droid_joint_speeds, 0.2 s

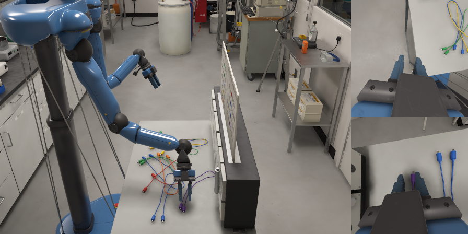R joints 21 17 65 -40 -73 83, 486 -518 61, -5 -63 -77, -100 8 0, 28. L joints 39 -5 125 28 -104 -53, 413 354 222, 45 -21 -87, -43 -90 0, 28. Torso joints 831. Base. Camera 366 -1627 1094, 7 87 -49, 100 -9 -3

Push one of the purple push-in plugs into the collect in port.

[0.16, 0.17, -0.29, 0.09, 0.00, 0.13, 0.78, -0.01, 0.00, 0.00, -0.01, 0.00, 0.01, 0.70, 0.000, 0.000, 0.000, 0.00]
